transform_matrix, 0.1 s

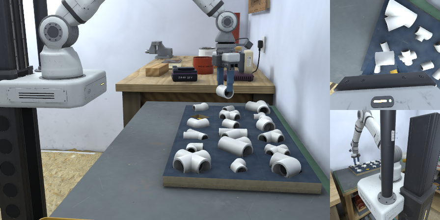R 646 33 124, 1 0 -100, 49 -87 0, 52. Base. Camera 605 -1231 349, -13 96 -24, 99 13 -1
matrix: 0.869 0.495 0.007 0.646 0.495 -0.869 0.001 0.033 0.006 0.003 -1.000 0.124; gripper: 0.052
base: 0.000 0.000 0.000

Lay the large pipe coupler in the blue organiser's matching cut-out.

matrix: 0.786 0.618 -0.003 0.610 0.618 -0.786 0.001 -0.011 -0.002 -0.002 -1.000 0.124; gripper: 0.042
